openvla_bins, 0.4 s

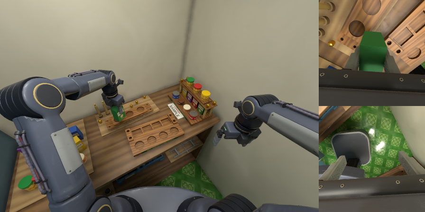R 292 155 533, 0 69 72, 100 1 -1, 110. L -244 24 744, 0 69 73, 88 35 -33, 42. Base. Head 1 46. Camera 726, 0 -69 -73

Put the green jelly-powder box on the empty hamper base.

128 128 128 128 128 128 255 202 129 139 129 153 156 76 128 128 128 128 128
